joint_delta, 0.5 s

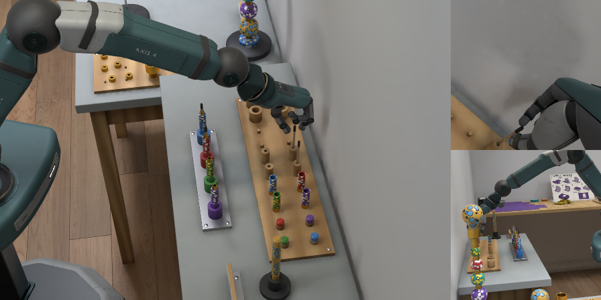R joints -23 27 92 18 0, 653 267 99, 10 4 -99, 91 39 11, 7, tips 15 31 124, 15 63 126, 7 44 74. Torso joints 491. Base. Camera 835 -831 1210, -20 65 -73, 96 27 -2

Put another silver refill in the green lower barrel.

R500501499499500494t500505500i501494499m500500501 B500500500
